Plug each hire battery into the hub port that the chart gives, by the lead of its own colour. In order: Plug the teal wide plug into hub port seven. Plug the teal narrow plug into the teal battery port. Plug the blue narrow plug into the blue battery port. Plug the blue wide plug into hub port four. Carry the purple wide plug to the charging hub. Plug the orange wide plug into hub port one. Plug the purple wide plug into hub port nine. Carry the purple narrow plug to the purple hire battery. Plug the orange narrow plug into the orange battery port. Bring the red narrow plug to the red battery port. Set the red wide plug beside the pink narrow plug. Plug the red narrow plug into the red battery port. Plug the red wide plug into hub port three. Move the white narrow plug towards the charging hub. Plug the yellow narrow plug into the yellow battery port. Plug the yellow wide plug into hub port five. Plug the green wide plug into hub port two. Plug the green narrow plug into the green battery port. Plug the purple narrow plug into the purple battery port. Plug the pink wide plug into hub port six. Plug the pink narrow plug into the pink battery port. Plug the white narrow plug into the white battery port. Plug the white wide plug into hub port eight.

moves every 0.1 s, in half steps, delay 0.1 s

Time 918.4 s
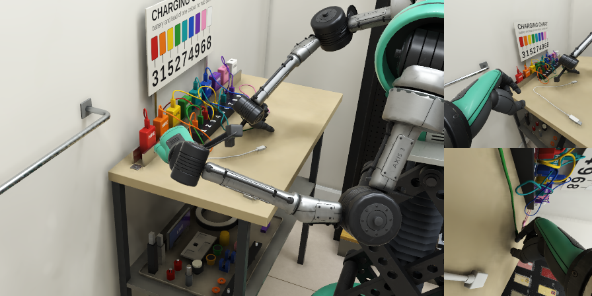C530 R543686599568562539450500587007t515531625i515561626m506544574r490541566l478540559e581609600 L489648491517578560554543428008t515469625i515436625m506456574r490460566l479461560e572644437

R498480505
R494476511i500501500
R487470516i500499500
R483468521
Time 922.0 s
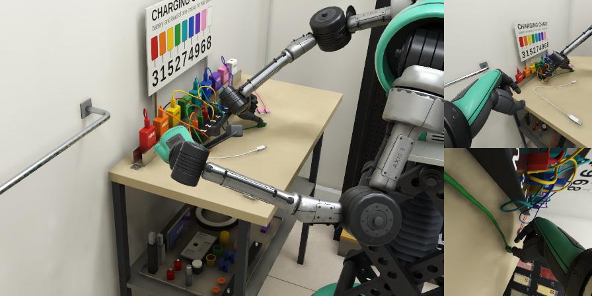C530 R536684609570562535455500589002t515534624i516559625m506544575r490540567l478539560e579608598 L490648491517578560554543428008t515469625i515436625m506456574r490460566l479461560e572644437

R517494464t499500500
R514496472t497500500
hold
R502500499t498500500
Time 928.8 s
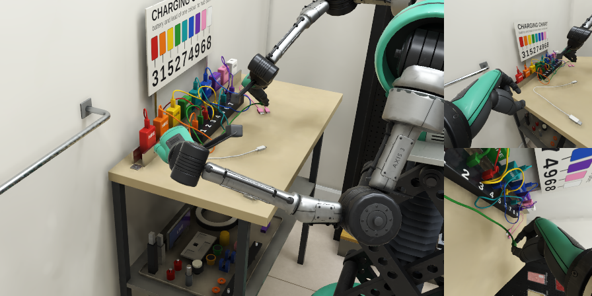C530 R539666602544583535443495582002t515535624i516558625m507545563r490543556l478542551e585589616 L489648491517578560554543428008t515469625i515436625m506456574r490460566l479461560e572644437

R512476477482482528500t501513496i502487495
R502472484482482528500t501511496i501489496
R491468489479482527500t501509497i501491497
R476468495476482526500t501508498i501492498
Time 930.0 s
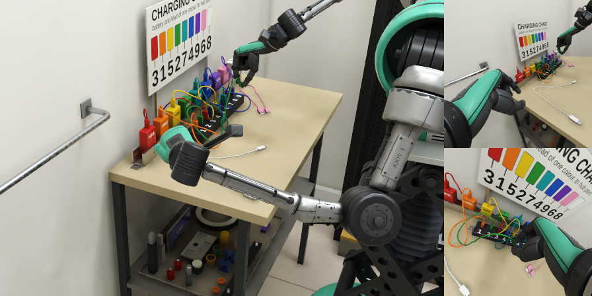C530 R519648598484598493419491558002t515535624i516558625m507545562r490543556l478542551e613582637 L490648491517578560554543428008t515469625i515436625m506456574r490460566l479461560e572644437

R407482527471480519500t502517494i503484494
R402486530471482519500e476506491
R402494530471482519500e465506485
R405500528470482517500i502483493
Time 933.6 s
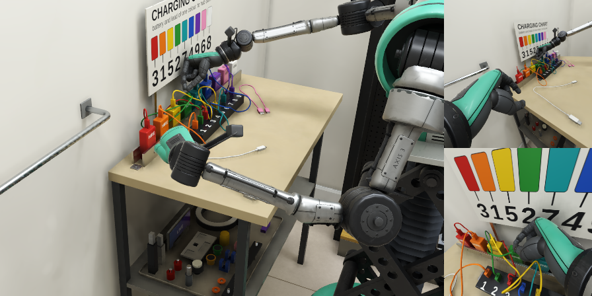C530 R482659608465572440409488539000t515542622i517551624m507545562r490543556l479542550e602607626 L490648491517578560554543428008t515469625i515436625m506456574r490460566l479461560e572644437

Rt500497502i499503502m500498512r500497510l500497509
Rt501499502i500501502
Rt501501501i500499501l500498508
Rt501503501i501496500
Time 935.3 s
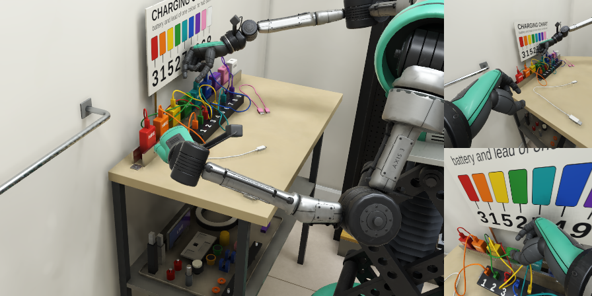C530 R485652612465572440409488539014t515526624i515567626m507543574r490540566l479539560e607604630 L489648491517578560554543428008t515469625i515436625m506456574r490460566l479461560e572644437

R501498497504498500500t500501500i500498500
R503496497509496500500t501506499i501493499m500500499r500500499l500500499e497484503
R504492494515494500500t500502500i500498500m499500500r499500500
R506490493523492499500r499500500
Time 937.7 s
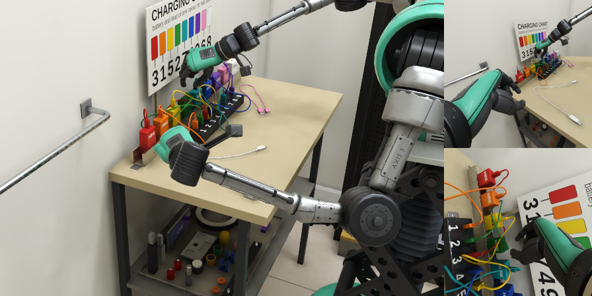C530 R484656605468585542408483464011t515528624i515565626m506543574r490540566l479539559e595589626 L489648491517578560554543428008t515469625i515436625m506456574r490460566l479461560e572644437

R499502498504498500500
R500500500
hold
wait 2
R500506500
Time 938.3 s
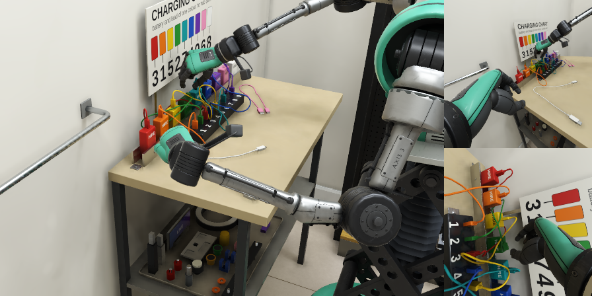C530 R484656605467583544409484462011t515528624i515565626m506543574r490540566l479539559e594589625 L489648491517578560554543428008t515469625i515436625m506456574r490460566l479461560e572644437

R500514500
R500522500
R500526500
R500524500
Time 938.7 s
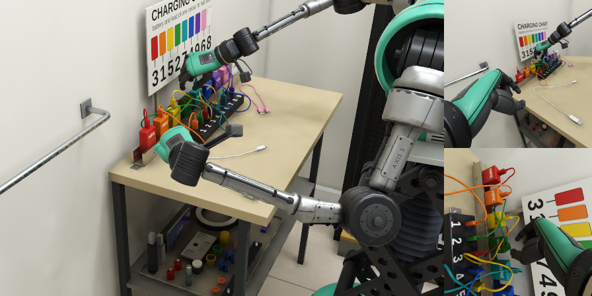C530 R484659605467583544409484462011t515528624i515565626m506543574r490540566l479539559e594591625 L489648491517578560554543428008t515469625i515436625m506456574r490460566l479461560e572644437

R500520500
R501514502
R500508500
R502504499
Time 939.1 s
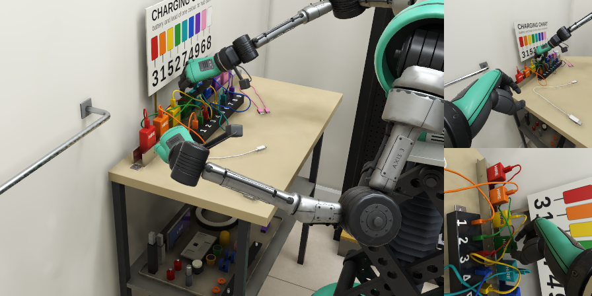C530 R484663605467583544409484462011t515528624i515565626m506543574r490540566l479539559e594594624 L489648491517578560554543428008t515469625i515436625m506456574r490460566l479461560e572644437

hold
hold
hold
Rt500505500i500495500
hold
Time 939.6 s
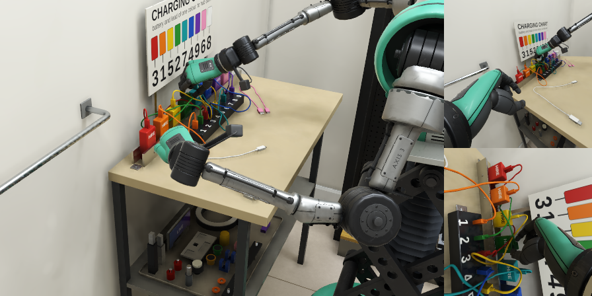C530 R484664605467583544409484462010t515528624i515564626m506543574r490540566l479539559e594594624 L489648491517578560554543428008t515469625i515436625m506456574r490460566l479461560e572644437

Rt500505500i500494500
Rt500504500i501494500
Rt500504500i501494500
Rt500504500i501494500
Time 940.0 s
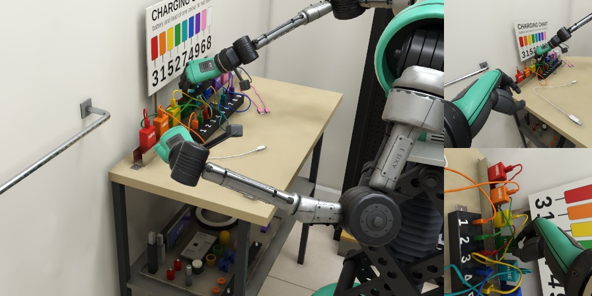C530 R484664605467583544409484462001t515534624i516557626m506543574r490540566l479539559e594594624 L489648491517578560554543428008t515469625i515436625m506456574r490460566l479461560e572644437

Rt500501499i500497499
Rt501506498i501493497m501500499r500500499
Rt501512496i502488495m501500497r500500497l500500497
Rt502517494i502489494l501500497
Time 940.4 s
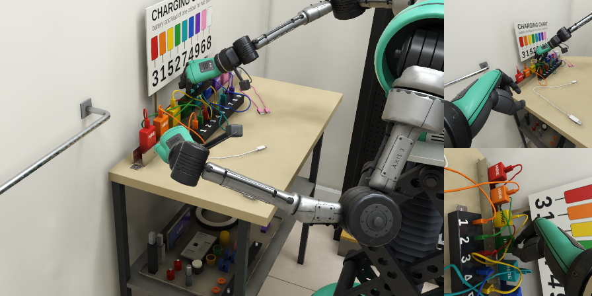C530 R484664605467583544409484462000t515533625i517552626m506543574r490540566l479539559e594594624 L489648491517578560554543428008t515469625i515436625m506456574r490460566l479461560e572644437

Rt502518494i502491495m500500497r500500497
Ri502490495m500500497r500500497l501501498
Rt501514496i502488495m500500497r500500497l500500498
hold
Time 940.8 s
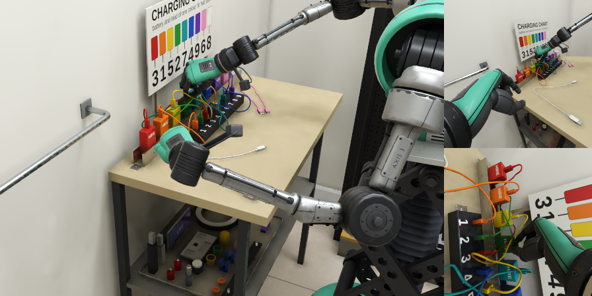C530 R484664605467583544409484462000t515537624i516555626m507543570r490540562l479540555e594594624 L489648491517578560554543428008t515469625i515436625m506456574r490460566l479461560e572644437

R500494500t501512496i502486494m500500497r500500497l500500498
R501488497e501488502
R505482496e502484504
R505478496m500500497r500501498l500501498e502484504
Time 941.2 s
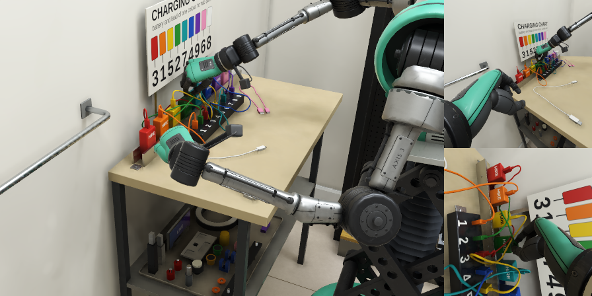C530 R484663605467583544409484462000t515537624i516554625m507544567r490540559l479540553e594593624 L489648491517578560554543428008t515469625i515436625m506456574r490460566l479461560e572644437

R505474496
R506472493
R504476494t502513495i502487495m500501498r500501499l500501499
R503488497
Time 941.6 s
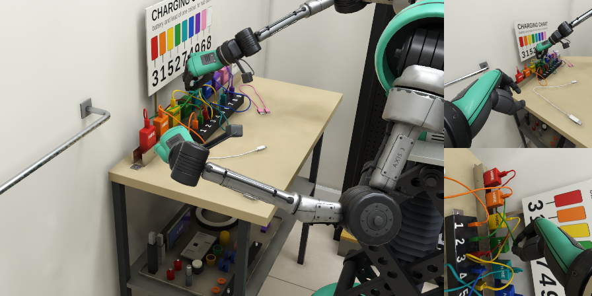C530 R485657603467583544409484462000t515537624i516554625m507544564r490541557l478541552e595590625 L489648491517578560554543428008t515469625i515436625m506456574r490460566l479461560e572644437

hold
Rr499501499
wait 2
R504496494503502501500
R510492489503508501500
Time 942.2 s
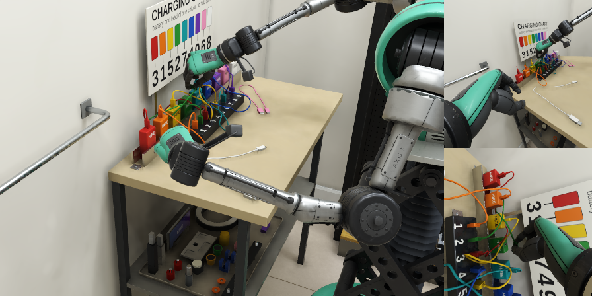C530 R485656603467583544409484462000t515537624i516554625m507545563r490542556l478542551e595589625 L489648491517578560554543428008t515469625i515436625m506456574r490460566l479461560e572644437

R518488481504516498500
R524484474505522498500
R533484466505528498500
R541488465505534498500e479496483
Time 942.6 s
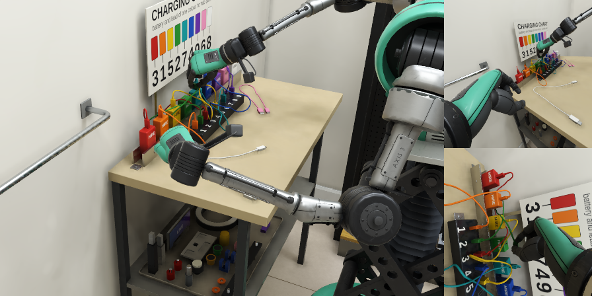C530 R489654600472582550405486471000t515537624i516554625m507545563r490542556l478542551e594589625 L489648491517578560554543428008t515469625i515436625m506456574r490460566l479461560e572644437

R547494468507536495500
R549502472507536495500
R551510478507538495500
R556518482508538494500
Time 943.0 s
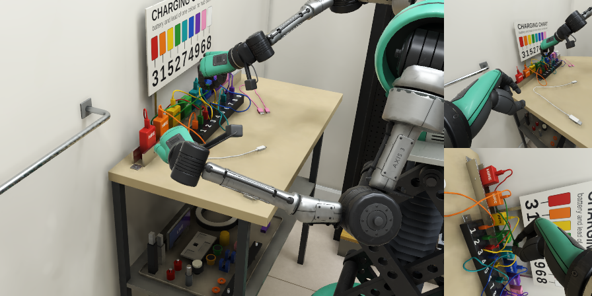C530 R499652593487581558401488494000t515537624i516554625m507545563r490542556l478542551e590590621 L489648491517578560554543428008t515469625i515436625m506456574r490460566l479461560e572644437

R554522489508536492500
R552526495506536493500e481516476
R550532504506538493500e483518477
R549534512505538491500
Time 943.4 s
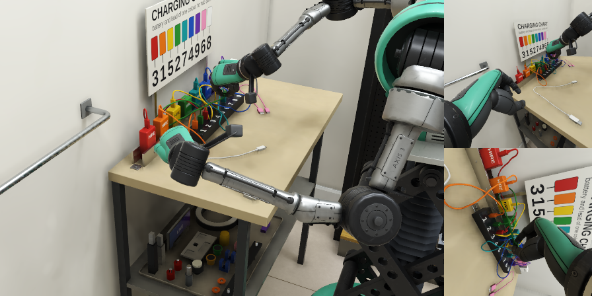C530 R511657591507578562402492520000t515537624i516554625m507545563r490542556l478542551e586593616 L489648491517578560554543428008t515469625i515436625m506456574r490460566l479461560e572644437

R547536517505536491500
R546538519503536492500
R546540521503536492500
R546538521505536491500
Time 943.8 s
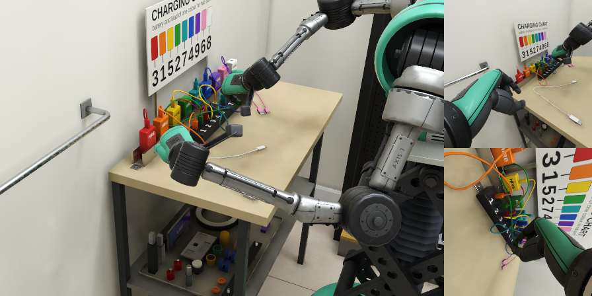C530 R522664594527575560411496546000t515537624i516555625m507545563r490542556l478542551e585599613 L489648491517578560554543428008t515469625i515436625m506456574r490460566l479461560e572644437

R541540519505534491500
R537540519504532494500
R531544515502526495500e500524485
R522546510502520495500
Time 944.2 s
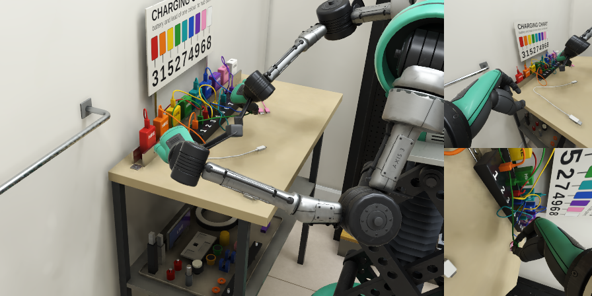C530 R531673598546571553425499566000t515537624i516555625m507545563r490542556l478542551e585606610 L489648491517578560554543428008t515469625i515436625m506456574r490460566l479461560e572644437

R511544506501514497500
R505538502502508499500
R500526500500504500500
R500518500500504500500
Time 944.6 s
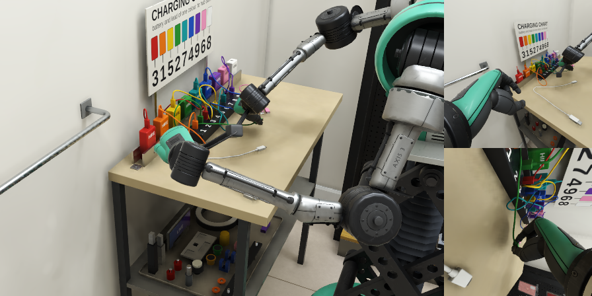C530 R535682599553570548433500574000t515537624i516555625m507545563r490542556l478542551e585611606 L489648491517578560554543428008t515469625i515436625m506456574r490460566l479461560e572644437

R500510500
hold
hold
hold
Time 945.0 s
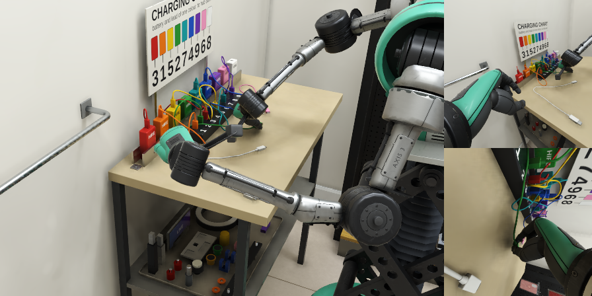C530 R535685599554570547435500576000t515537624i516554625m507545563r490542556l478542551e585612605 L489648491517578560554543428008t515469625i515436625m506456574r490460566l479461560e572644437

hold
R501500517501506497500
R504500533501516497500
R506502543503520497500
R506504543503520497500
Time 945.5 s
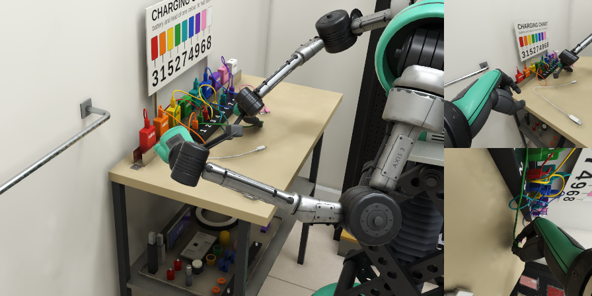C530 R535685604559569543440500580000t515537624i516554625m507545563r490542556l478542551e585612605 L489648491517578560554543428008t515469625i515436625m506456574r490460566l479461560e572644437

R503508527501514497500
R500510511
R500508500
hold
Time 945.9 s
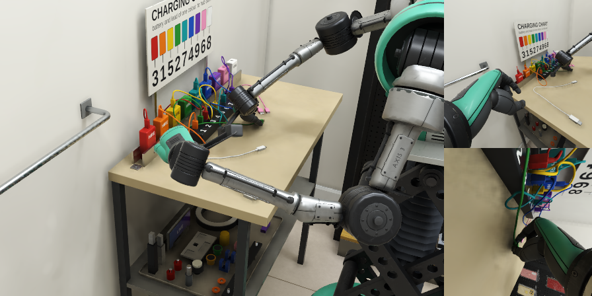C530 R536686609563567539447501585000t515537624i516554625m507545563r490542556l478542551e585613604 L489648491517578560554543428008t515469625i515436625m506456574r490460566l479461560e572644437

hold
Rt502509497i502489496r500501500
Rt501503499i501496499
Rt500499500i500501500r500499500
Rt500499500i500502500r500499500
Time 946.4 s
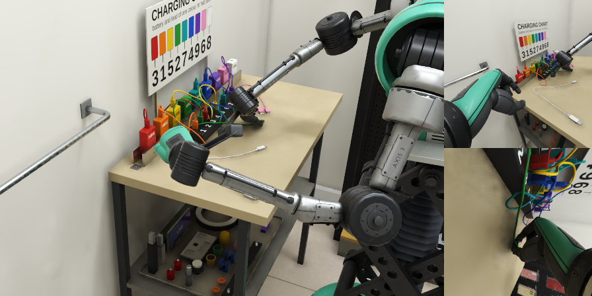C530 R536686608563567539447500585000t515536624i516555625m507545563r490542556l478542551e585614604 L490648491517578560554543428008t515469625i515436625m506456574r490460566l479461560e572644437

Rt500499500i500502500
Rt500498500i500503500
Rt500495500i499508500m500500502r500500501l500499501
Rt500493500i499512500r500498503
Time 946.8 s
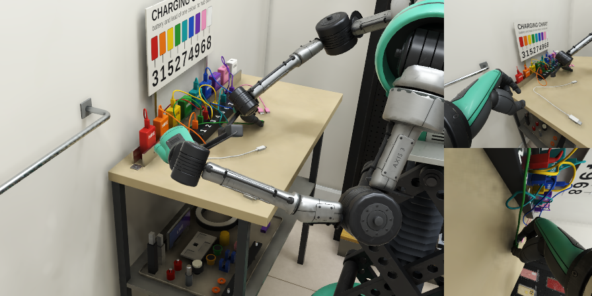C530 R536687608563567539447500585002t515534624i516556625m507545563r490541556l478542551e585614604 L490648491517578560554543428008t515469625i515436625m506456574r490460566l479461560e572644437

Rt500495500i498512500m500499507r500499506l501498505
R501500502t500498500i499509500m500499504r500499504l501499503
Ri499503500m500498505r500500503l501499506
Ri500498500m500499504r500500502
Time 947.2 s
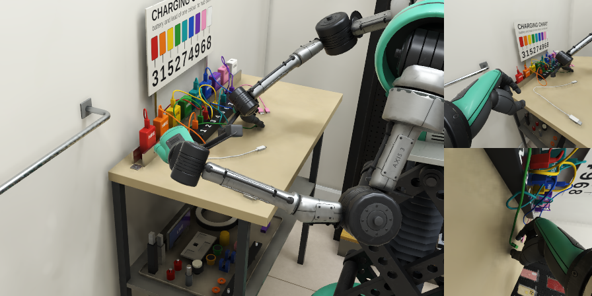C530 R536687608563567539447500585013t515528624i515569625m507544568r490540561l478540555e585614604 L489648491517578560554543428008t515469625i515436625m506456574r490460566l479461560e572644437

Ri500496501r500500502l500499504
Rt501501501r500500502l500500502
Rm499501502r500500502
Ri501498499r500500502
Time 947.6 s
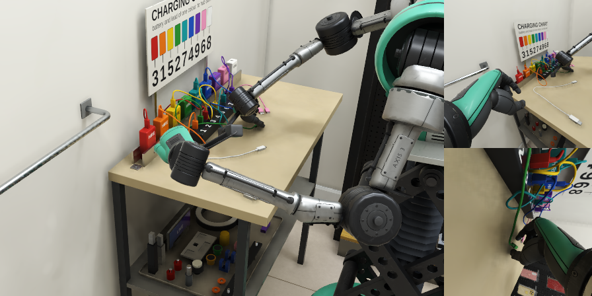C530 R536687608563567539447500585012t515528624i515567626m507542572r490540564l478539559e585614604 L489648491517578560554543428008t515469625i515436625m506456574r490460566l479461560e572644437

hold
Ri500499500m500501501
hold
Rm500500501
R503492501
R504482498500498500500t501500499
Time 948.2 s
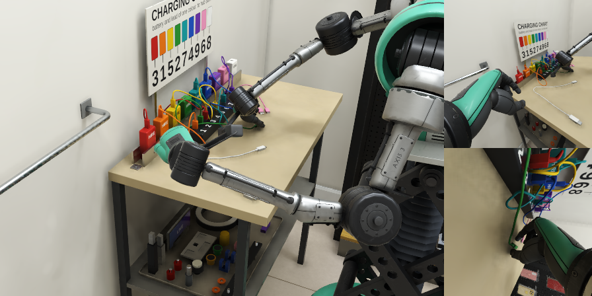C530 R536687608563567539447500585011t515528625i515565626m506544574r490540566l479539560e585614604 L489648491517578560554543428008t515469625i515436625m506456574r490460566l479461560e572644437

R502478495500490500500
R502482490500480500500e502482521
R501486487500472500500t500499500
R497488484500468500500
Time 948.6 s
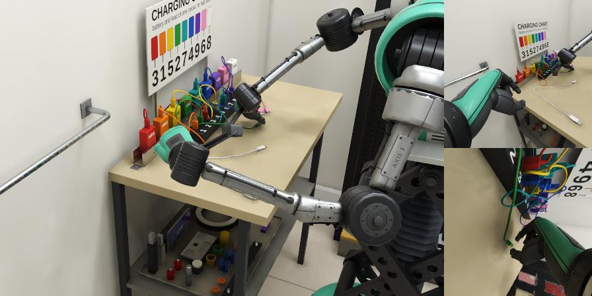C530 R536683608560567544441500581011t516529624i515565626m506543574r490540566l479539560e586611608 L489648491517578560554543428008t515469625i515436625m506456574r490460566l479461560e572644437

R496490486500470500500
R500492489500474500500
R499496494
R501498497500496500500
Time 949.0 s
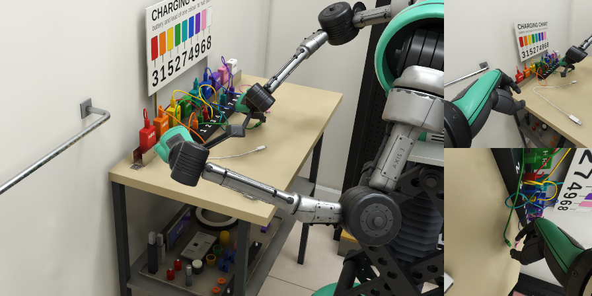C530 R536681605550567554426500567011t515528624i515565626m506543574r490540566l479539560e588608612 L489648491517578560554543428008t515469625i515436625m506456574r490460566l479461560e572644437

hold
hold
hold
R493500505502500499500t499504500i500495499
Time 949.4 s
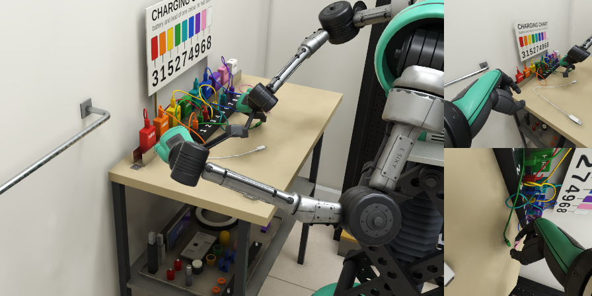C530 R536681605548567557423500564011t515528624i515565626m506543574r490540566l479539560e588608612 L489648491517578560554543428008t515469625i515436625m506456574r490460566l479461560e572644437

R485502511504502498500
R484502513503504497500t500504500
R486502513503504497500i500498500
R491500508t501506498i501493498m500500498r500501499l500500498
